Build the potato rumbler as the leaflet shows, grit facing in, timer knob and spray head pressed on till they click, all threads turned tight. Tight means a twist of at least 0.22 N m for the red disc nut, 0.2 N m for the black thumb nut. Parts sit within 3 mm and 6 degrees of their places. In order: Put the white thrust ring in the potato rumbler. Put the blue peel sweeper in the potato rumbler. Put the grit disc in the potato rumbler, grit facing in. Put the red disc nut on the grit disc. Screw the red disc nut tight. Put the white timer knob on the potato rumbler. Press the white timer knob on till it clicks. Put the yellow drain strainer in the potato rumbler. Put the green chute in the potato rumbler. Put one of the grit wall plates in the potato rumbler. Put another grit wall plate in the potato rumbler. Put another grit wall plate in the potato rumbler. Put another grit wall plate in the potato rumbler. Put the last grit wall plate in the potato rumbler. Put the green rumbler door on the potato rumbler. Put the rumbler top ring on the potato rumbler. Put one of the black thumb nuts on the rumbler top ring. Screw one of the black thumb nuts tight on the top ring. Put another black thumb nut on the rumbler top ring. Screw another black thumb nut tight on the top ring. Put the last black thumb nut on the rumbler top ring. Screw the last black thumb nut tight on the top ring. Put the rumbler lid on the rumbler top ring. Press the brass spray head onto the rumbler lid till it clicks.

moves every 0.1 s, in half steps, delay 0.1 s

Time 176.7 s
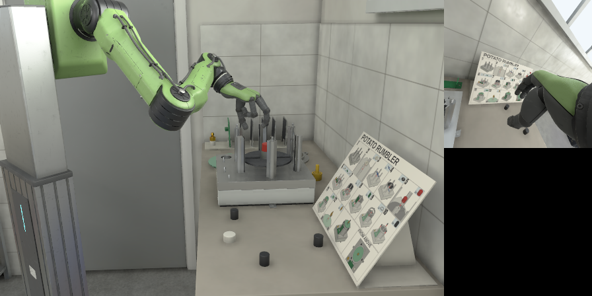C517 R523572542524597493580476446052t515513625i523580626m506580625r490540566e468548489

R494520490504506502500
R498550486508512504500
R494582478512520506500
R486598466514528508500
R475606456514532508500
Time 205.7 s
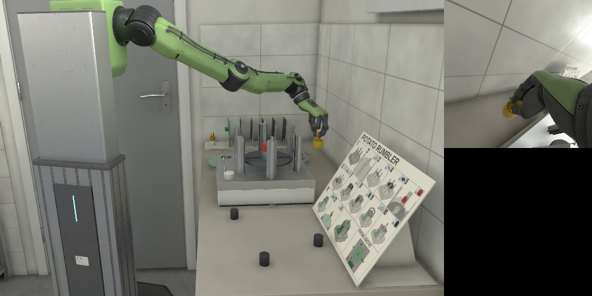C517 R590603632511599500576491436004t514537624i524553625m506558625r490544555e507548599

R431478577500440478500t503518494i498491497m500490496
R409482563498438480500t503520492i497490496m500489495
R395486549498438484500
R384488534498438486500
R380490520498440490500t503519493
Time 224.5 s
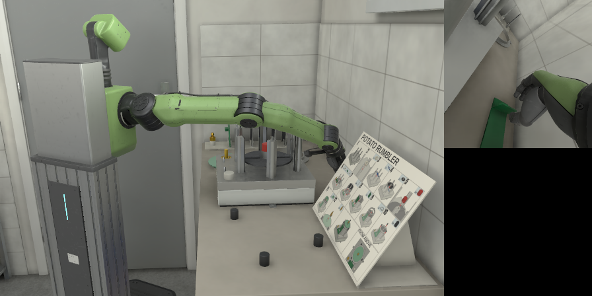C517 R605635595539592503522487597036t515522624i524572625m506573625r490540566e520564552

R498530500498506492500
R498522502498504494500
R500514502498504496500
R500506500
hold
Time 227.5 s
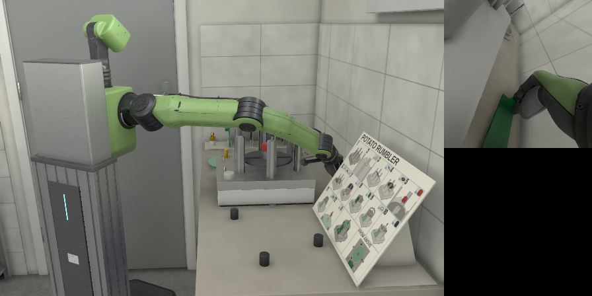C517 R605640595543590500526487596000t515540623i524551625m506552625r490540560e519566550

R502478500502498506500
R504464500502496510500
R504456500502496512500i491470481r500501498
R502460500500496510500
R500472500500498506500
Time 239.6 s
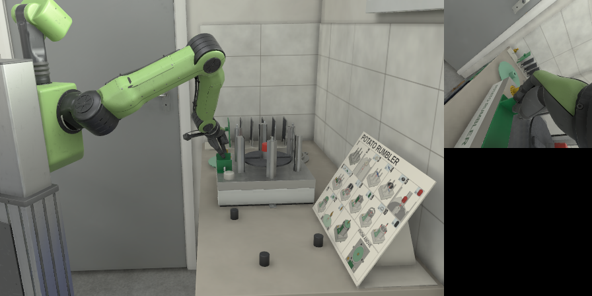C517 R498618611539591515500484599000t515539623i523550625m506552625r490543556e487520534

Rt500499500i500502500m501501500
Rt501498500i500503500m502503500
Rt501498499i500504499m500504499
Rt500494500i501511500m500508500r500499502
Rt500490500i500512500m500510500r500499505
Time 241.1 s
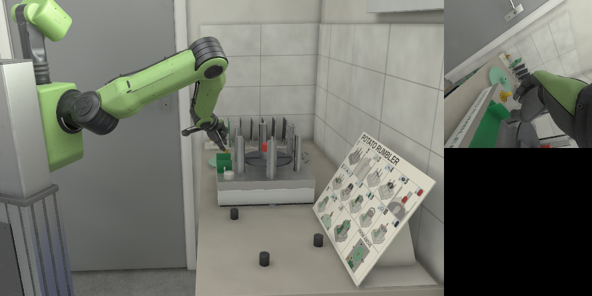C517 R498607611544586526497472596023t515528624i523565625m506566625r490540566e490523522

R500490500
hold
R500498500
hold
R498502502496492502500
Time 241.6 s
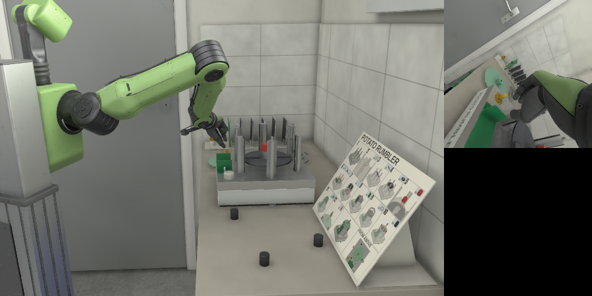C517 R498606611545585528498470595023t515528624i523565625m506566625r490540566e490524520

R498508506492482506500
R498514506490468510500
R496514504488454514500
R496508496488446516500
R496498486490444516500
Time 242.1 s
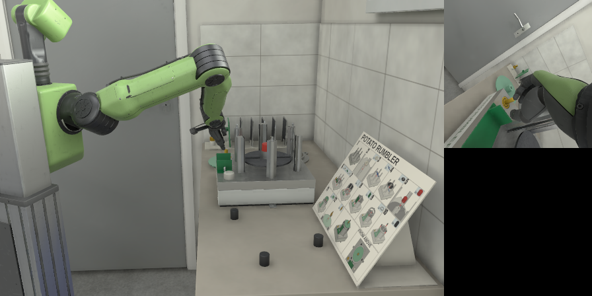C517 R497609612528591531470477593023t515528624i523565625m506566625r490540566e491527516

R492492474494442516500
R491484460498440518500
R495476444504436520500
R501468428508434520500
R515460416512436516500
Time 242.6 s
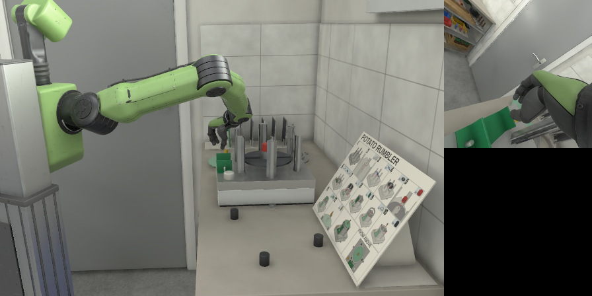C517 R495604601494592539430469564023t515528624i523565625m506566625r490540566e493534510

R531454406516438512500
R545450397522446510500
R555450393528454508500
R559454391534464504500
R559460391538472501500
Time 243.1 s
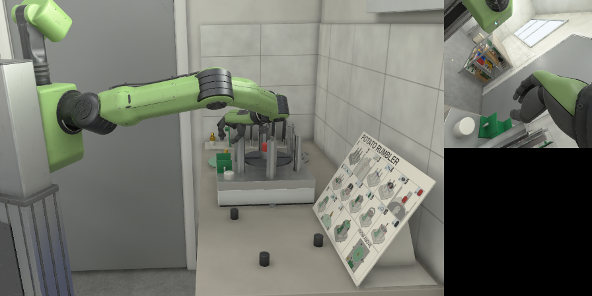C517 R506591576468580551413454518023t515528624i523565625m506566625r490540566e494541505

R551468399536478500500
R535478420528486500500
R519486450518492500500
R506494478508496500500
hold
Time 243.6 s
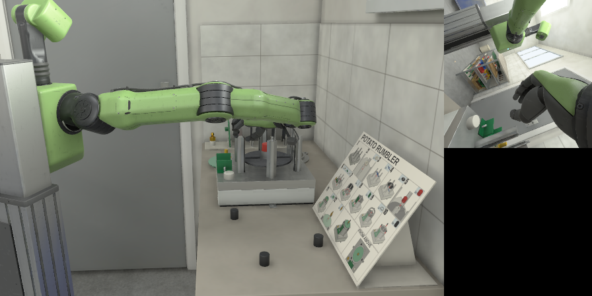C517 R515585558462567564412453497023t515528624i523565625m506566625r490540566e494548501

hold
hold
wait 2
R498490502e500488502
R500478502e500474502
R500470500e500468502
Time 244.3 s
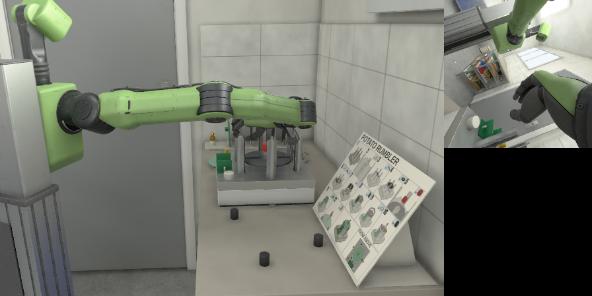C517 R514585559462567563412452497023t515528624i523565625m506566625r490540566e494547501

R498478500e500478500
hold
hold
hold
R500498500
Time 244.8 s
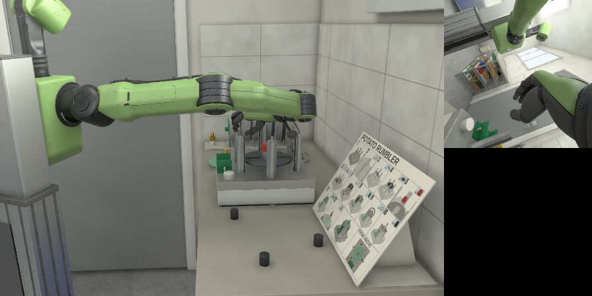C517 R514581559462567563412453497023t515528624i523565625m506566625r490540566e494542501

hold
B502500500
B510500501
B523500503
B537500505
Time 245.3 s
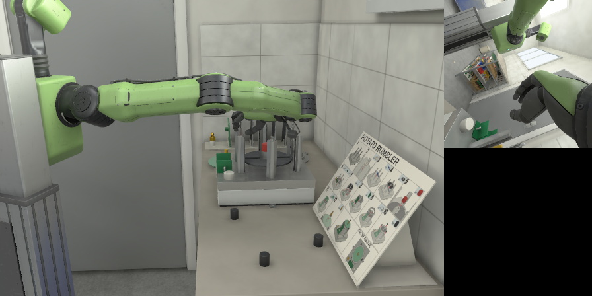C517 R515580561462567563412453497023t515528624i523565625m506566625r490540566e496542506

B549500506
B558500507
R500500502 B564500507
B565500508
B563501508
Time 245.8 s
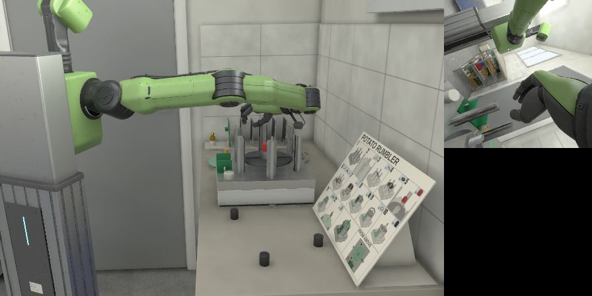C517 R525580591460567562412453495023t515528624i523565625m506566625r490540566e507542536

B558501508
B551500505
B540500503
B527500503
B513500503
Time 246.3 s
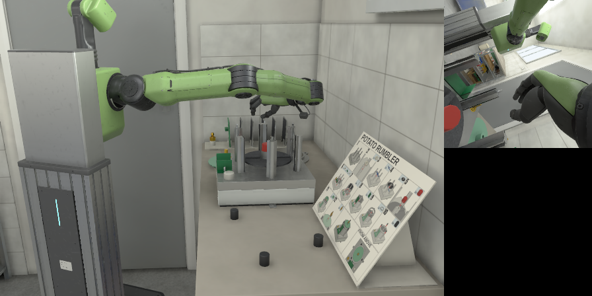C517 R533581618459568561412453494023t515528624i523565625m506566625r490540566e515542559

B508500506
B515500518
B530501534
R500504514 B544502549
B554503560
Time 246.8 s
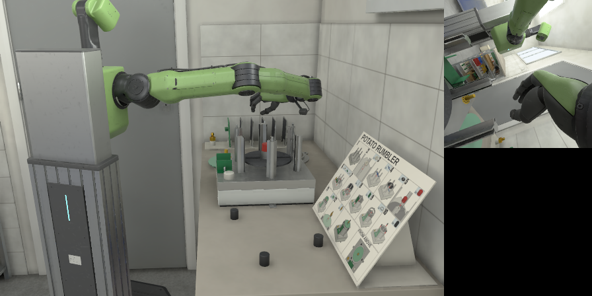C517 R533580632456567560413453489023t515528624i523565625m506566625r490540566e518542574

R496500508 B561504567
B564504570
B564504569
B561504566
B554503560
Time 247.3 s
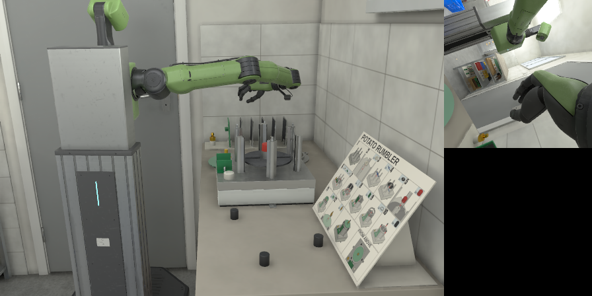C517 R520580704442567545419452466023t515528624i523565625m506566625r490540566e521542649

B545502549
B533502535
R502498494 B518501520
hold
R504496490
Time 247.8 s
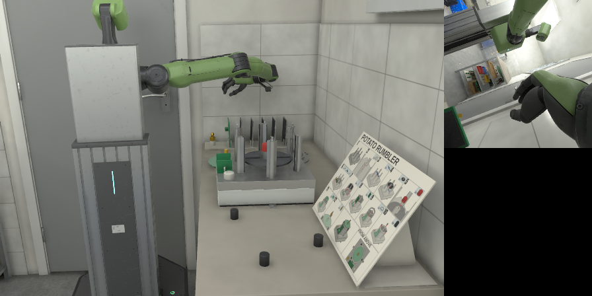C517 R505581739436568537424452456023t515528624i523565625m506566625r490540566e516542677

hold
hold
hold
hold
R500500498
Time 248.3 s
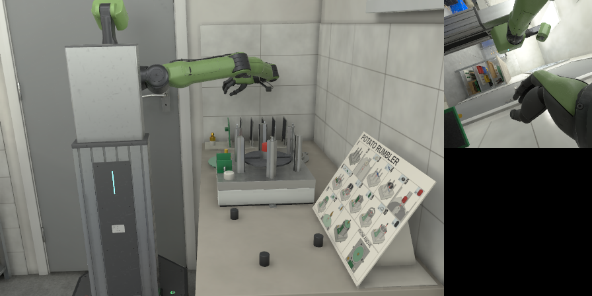C517 R506580737436567537424452456023t515528624i523565625m506566625r490540566e516542677

hold
hold
R508514504492506494500
R518532506482512486500
R530552508470516476500
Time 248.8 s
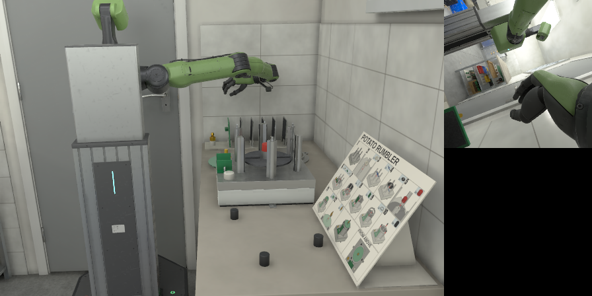C517 R507582737439570536422453460023t515528624i523565625m506566625r490540566e515542678

R538568509460520469500
R542576509458522463500
R544578505459522463500
R538564501468516468500
R528546500478512476500
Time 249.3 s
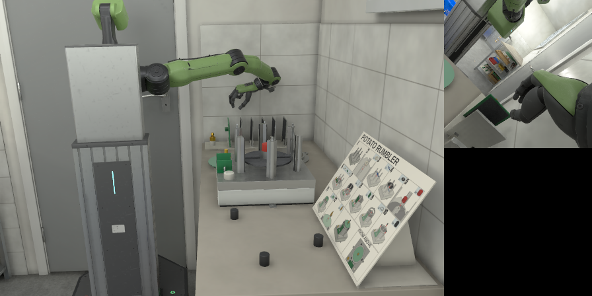C517 R519602738468593516405469489023t515528624i523565625m506566625r490540566e511541689

R516524500488506486500
hold
hold
hold
hold
hold
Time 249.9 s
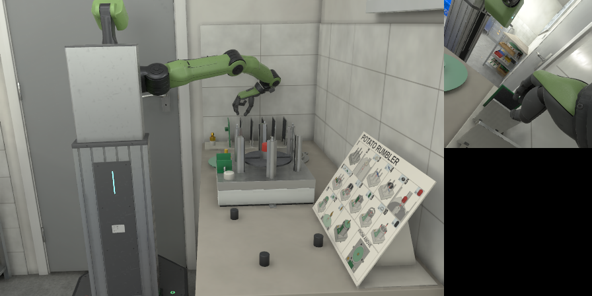C517 R522606738476597510403477495023t515528624i523565625m506566625r490540566e510541691

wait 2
R498508500
R498520500502502498500
R498534500502502496500
R498542498502502494500
R498538498502502494500
R500526500
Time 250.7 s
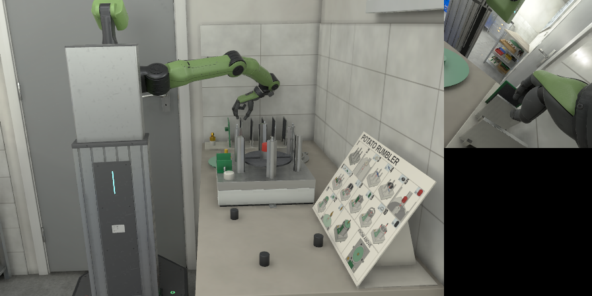C517 R522612738479597511402479495023t515528624i523565625m506566625r490540566e511542691

R500514500502502498500
hold
hold
hold
Rt500505500i500496500m500495500
hold
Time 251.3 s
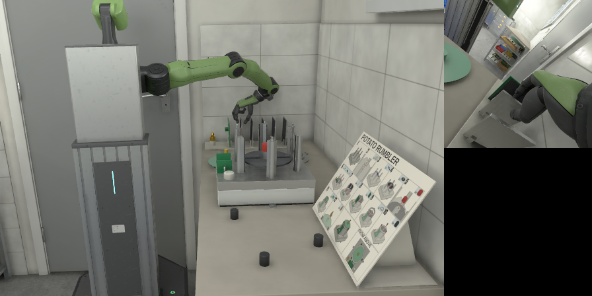C517 R522616738481597513402481496022t515528624i523565625m506565625r490540566e511543690

Rt500505500i500495500m500495500
Rt500505500i500495500m500495500
Rt500504500i500495500m500495500
Rt500504500i500495500m500495500
Rt500505500i500495500m500495500
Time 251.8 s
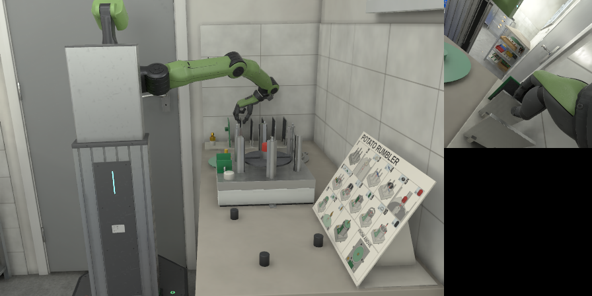C517 R522616738481597513402481496008t515535624i523558625m506558625r490540566e511543690

Ri500495500m500495500
Rt500501500i500497500m500499500
Rt502522490i498490495m499490494r500500499
Rt506542474i495480489m498481487r500500497
Rt510552459i493473483m497474481
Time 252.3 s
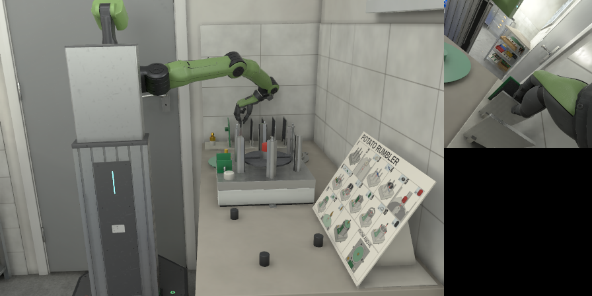C517 R522616738481597513402481496001t515538625i524553626m507554625r490540566e511543690

R498498500t509550461r500500497
Ri493472483m497473481r500500497
Rt509549462
Rr500500497
hold
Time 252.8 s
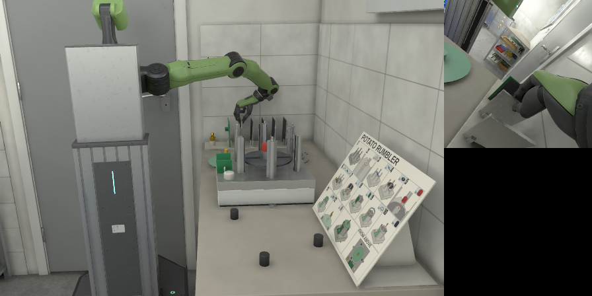C517 R521616738481597512402481496000t515541623i523553625m506554625r490540560e511543690

R500494500r500501497
R500480500e500482500
R500464500e500464500
R498452500r500501499e500454500
R498452498e500454500
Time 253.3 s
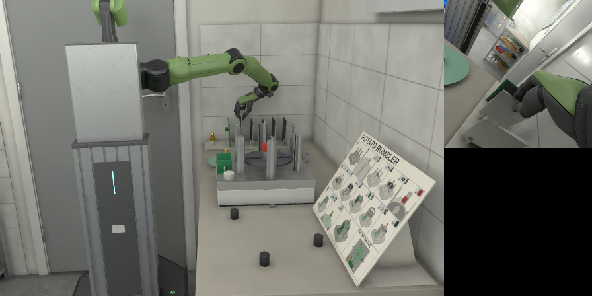C517 R522610738480597513402481496000t515541623i523553625m506554625r490541557e511537690

R500460500e500460500
R500480500r499501499e500478500
hold
hold
hold
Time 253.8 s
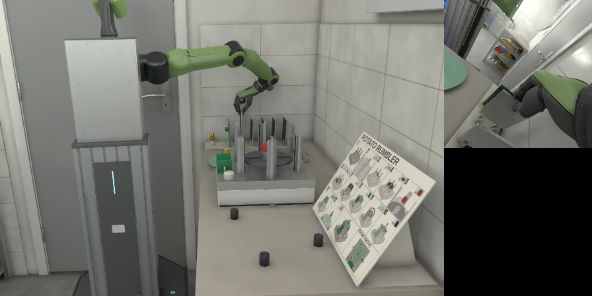C517 R522605738481597513402481496000t515541623i523553625m506554625r489543556e511532690

R500496500
hold
R518482498500500496500
R542460493498502492500
R540460493496502492500
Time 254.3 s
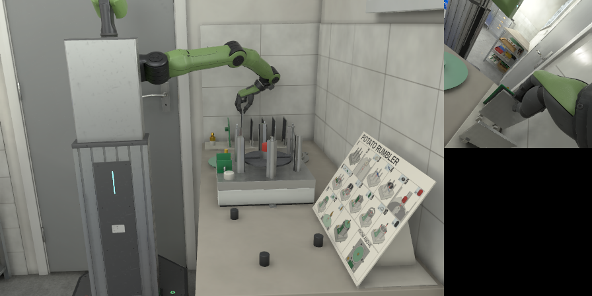C517 R526601737483598512401483497000t515541623i523553625m506554625r489543556e511532691

R520478496498502496500
hold
hold
R498498500
R498494500
